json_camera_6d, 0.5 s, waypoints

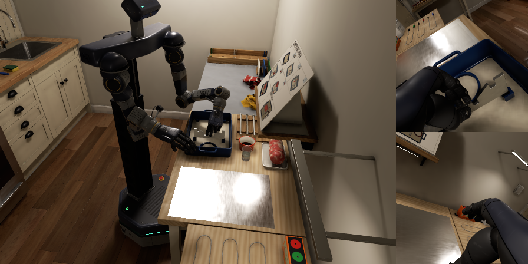R -59 69 1188, 50 76 42, 74 -13 -66, 96, tips 15 -12 123, 21 106 124, 4 106 125, -13 107 122, -28 104 102. L 61 8 1557, -21 82 54, 15 -52 84, 0, tips 15 -37 124, 24 -53 124, 5 -52 125, -10 -42 56, -22 -42 51. Base. Camera 961, 1 -82 -57
{"right": {"position": [-0.059, 0.069, 1.188], "rotation": [0.448, -0.642, 0.623, 0.738, -0.128, -0.662], "gripper": 0.096, "thumb": [0.015, -0.012, 0.123], "index": [0.021, 0.106, 0.124], "middle": [0.004, 0.106, 0.125], "ring": [-0.013, 0.107, 0.122], "little": [-0.028, 0.104, 0.102]}, "left": {"position": [0.061, 0.008, 1.557], "rotation": [-0.968, -0.252, 0.012, 0.146, -0.519, 0.842], "gripper": 0.000, "thumb": [0.015, -0.037, 0.124], "index": [0.024, -0.053, 0.124], "middle": [0.005, -0.052, 0.125], "ring": [-0.010, -0.042, 0.056], "little": [-0.022, -0.042, 0.051]}, "base": [0.000, 0.000, 0.000]}

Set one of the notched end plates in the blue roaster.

{"right": {"position": [-0.059, 0.069, 1.188], "rotation": [0.448, -0.641, 0.623, 0.739, -0.128, -0.662], "gripper": 0.096, "thumb": [0.015, -0.012, 0.123], "index": [0.021, 0.106, 0.124], "middle": [0.004, 0.106, 0.125], "ring": [-0.013, 0.107, 0.122], "little": [-0.028, 0.104, 0.102]}, "left": {"position": [0.061, 0.012, 1.561], "rotation": [-0.966, -0.257, 0.011, 0.145, -0.509, 0.848], "gripper": 0.000, "thumb": [0.015, -0.051, 0.119], "index": [0.023, -0.049, 0.123], "middle": [0.005, -0.045, 0.121], "ring": [-0.010, -0.043, 0.056], "little": [-0.021, -0.041, 0.052]}, "base": [0.000, 0.000, 0.000]}
